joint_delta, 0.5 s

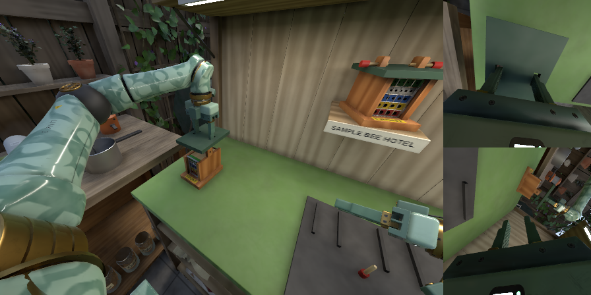R joints 95 58 -97 116 -50 22 -17, 494 -73 1027, 25 91 -34, -61 42 67, 31. L joints 120 57 -100 86 -121 121 -14, 527 374 1065, 0 -1 -100, -3 -100 1, 60. Torso joints 285. Base. Head 34 34. Camera 161 50 1338, 68 46 -57, 56 -83 0

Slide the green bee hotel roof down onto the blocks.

R466308473453611259715500 L475513495481500469471490 B500500500
